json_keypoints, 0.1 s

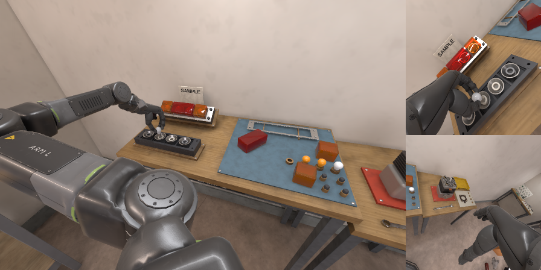R 431 -57 338, 0 0 -100, 100 0 0, 96, tips 15 -12 123, 21 106 124, 4 106 125, -13 107 122, -28 104 102. L 66 711 92, 0 0 -100, -84 -54 0, 16, tips 16 -29 124, 23 -61 126, 6 -60 125, -10 -43 56, -22 -42 51. Base. Head 69 36. Camera 62 84 485, 25 76 -60, 93 -36 -7
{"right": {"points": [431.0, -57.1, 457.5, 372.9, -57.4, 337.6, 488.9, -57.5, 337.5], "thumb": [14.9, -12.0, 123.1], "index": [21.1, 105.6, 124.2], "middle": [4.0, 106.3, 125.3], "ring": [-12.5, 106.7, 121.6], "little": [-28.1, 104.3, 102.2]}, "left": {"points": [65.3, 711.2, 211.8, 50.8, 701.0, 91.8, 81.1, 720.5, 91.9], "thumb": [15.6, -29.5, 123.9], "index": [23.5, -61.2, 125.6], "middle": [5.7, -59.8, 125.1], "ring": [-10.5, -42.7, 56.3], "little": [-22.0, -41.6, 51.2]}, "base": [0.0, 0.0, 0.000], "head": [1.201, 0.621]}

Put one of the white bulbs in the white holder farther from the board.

{"right": {"points": [431.2, -57.1, 457.4, 373.0, -57.4, 337.5, 489.0, -57.5, 337.4]}, "left": {"points": [66.8, 711.2, 211.6, 58.5, 705.0, 91.6, 76.3, 716.4, 91.6], "thumb": [16.3, -37.8, 122.0], "index": [22.7, -56.4, 124.2], "middle": [6.5, -56.9, 123.4], "ring": [-10.7, -42.9, 56.0], "little": [-21.6, -41.6, 51.2]}}
